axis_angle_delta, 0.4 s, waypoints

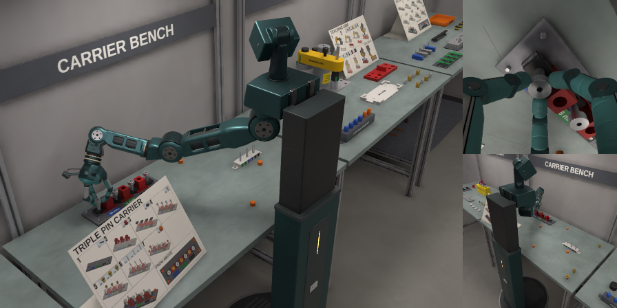R 516 427 73, 0 0 -100, 36 -93 0, 25, tips 0 -20 151, 17 10 151, -18 11 151. Base. Camera -882 1165 1174, 59 -62 -52, -73 -69 -1

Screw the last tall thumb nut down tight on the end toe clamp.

position: 0.0 -0.1 -0.2; rotation: 0.00 0.01 1.00 10.1; gripper: 0.7; thumb: 0.0 1.2 -0.5; index: -1.6 -0.9 -0.9; middle: 1.6 -0.9 -0.9
base: 0.0 0.0 0.0
